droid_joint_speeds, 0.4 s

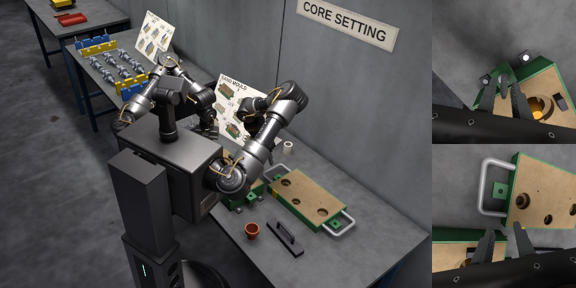R joints 119 7 -125 115 -72 16 3, 461 -186 134, 4 -36 -93, 11 -93 36, 32. L joints 108 16 -111 124 -68 6 41, 414 117 104, 0 0 -100, 43 -90 0, 24. Torso joints 735. Base. Camera -667 -737 1269, 62 46 -64, 59 -81 -1

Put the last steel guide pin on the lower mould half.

[0.00, -0.01, 0.00, -0.02, 0.00, 0.01, -0.01, 0.71, 0.25, 0.27, 0.08, -0.08, -0.12, 0.33, -0.32, 0.78, -0.001, 0.000, 0.000, 0.000]
